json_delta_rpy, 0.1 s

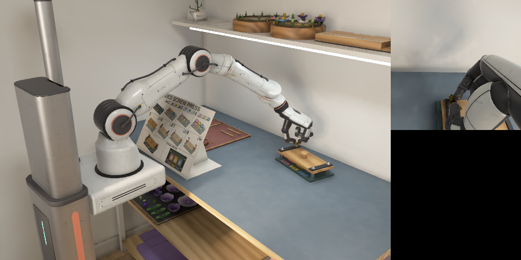R 855 -212 65, 3 -3 -100, 69 -72 4, 0, tips 25 51 155, 26 80 157, 9 64 89, -14 61 79, -31 60 72. Base. Camera -556 -1075 799, 62 68 -38, 74 -68 -1

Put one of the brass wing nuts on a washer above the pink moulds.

{"arm": {"grip": 0.02, "thumb": {"thumb_x": 0.0, "thumb_y": -1.1, "thumb_z": 0.0}, "index": {"index_x": 0.0, "index_y": 1.0, "index_z": 0.0}}}
